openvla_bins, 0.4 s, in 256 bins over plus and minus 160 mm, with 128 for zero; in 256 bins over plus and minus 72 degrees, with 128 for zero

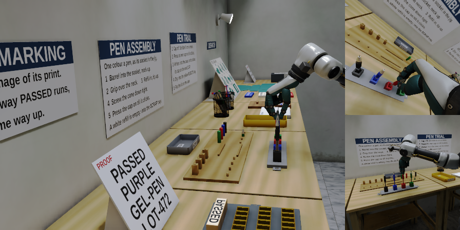R 361 1 1232, 5 98 19, -93 -3 37, 1, tips 14 38 124, 24 52 126, 6 55 125, -10 42 57, -22 41 51. Base. Camera 394, -5 -98 -20

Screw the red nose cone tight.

127 129 128 132 192 141 0 128 128 128 128 128 128 128 128 128 127 129 127 127 129 127 128 128 128
